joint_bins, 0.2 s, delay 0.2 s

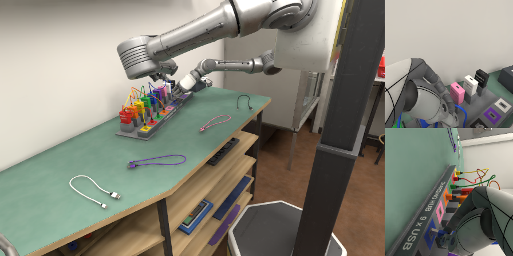R joints 30 24 -43 93 58 -39 -80, 670 -2 887, 68 26 -69, -28 96 8, 0, tips 17 42 134, 18 59 135, 7 49 68, -11 46 60. L joints 58 46 -78 99 34 -32 96, 694 32 993, -6 -58 -81, -100 10 0, 0, tips 19 -47 122, 20 -58 124, 7 -48 68, -11 -47 60. Torso joints 848. Base. Camera -154 916 1373, 54 -69 -48, -80 -59 -4

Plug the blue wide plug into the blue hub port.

130 127 128 125 130 129 126 0 128 128 128 128 128 128 128 128 128 128 128 128 129 127 127 125 131 130 126 0 128 128 128 128 128 128 128 128 128 128 128 128 128 128 128 128
